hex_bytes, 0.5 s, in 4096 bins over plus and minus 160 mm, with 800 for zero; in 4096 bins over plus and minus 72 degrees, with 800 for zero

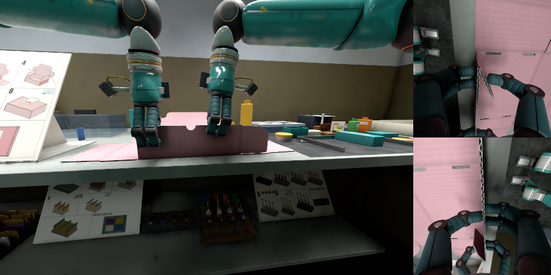R 13 61 318, -15 99 -1, 15 1 -99, 0, tips 0 -6 125, 12 10 129, -12 10 128. L -121 77 307, -3 99 14, -15 -14 98, 18, tips 0 16 126, 12 -18 128, -12 -18 128. Base. Head 0 12. Camera 112, 0 20 98, 100 0 0

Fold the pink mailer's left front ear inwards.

800800800800800800FFF8008008008008008008008008009958107CF7F87F97FD9E18008718228007B081B8007B181B800800800800800
